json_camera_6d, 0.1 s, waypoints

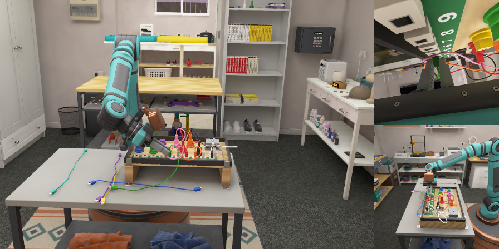R -74 93 1264, 82 55 14, 3 -29 96, 12. Camera 568, 2 -96 -29
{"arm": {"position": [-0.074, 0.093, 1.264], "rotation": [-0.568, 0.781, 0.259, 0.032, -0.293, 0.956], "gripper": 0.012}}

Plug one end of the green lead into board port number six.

{"arm": {"position": [-0.074, 0.093, 1.263], "rotation": [-0.564, 0.784, 0.259, 0.034, -0.292, 0.956], "gripper": 0.022}}
